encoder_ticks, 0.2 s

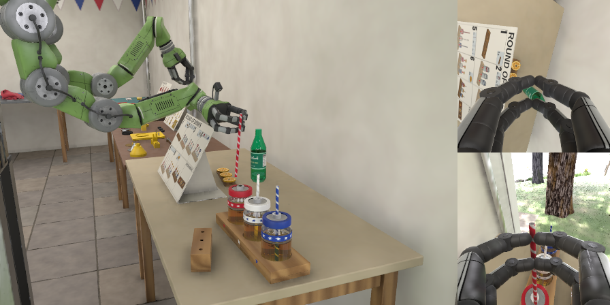R joints -18 6 40 55 70 110 -48, 618 -276 326, 34 -90 -26, -93 -36 1, 2, tips 18 -10 130, 18 8 131, -18 6 130, -18 -6 129. L joints 11 3 62 75 124 140 -52, 602 308 416, 51 13 -85, 83 21 52, 0, tips 18 7 146, 18 -6 146, -18 -9 146, -18 4 146. Torso joints 837. Base. Camera 223 -1343 543, 31 92 -25, 95 -32 -1
1841,2121,2507,2673,2841,3302,1501,2,18,-10,130,18,8,131,-18,6,130,-18,-6,129,2176,2083,2759,2902,3462,3641,1454,0,18,7,146,18,-6,146,-18,-9,146,-18,4,146,837,0,0,2048

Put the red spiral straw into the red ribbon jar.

1840,2123,2506,2671,2840,3303,1502,0,18,-6,128,18,3,128,-18,2,128,-18,-3,128,2176,2084,2759,2902,3462,3641,1454,0,18,5,145,18,-3,144,-18,-5,145,-18,2,144,837,0,0,2048
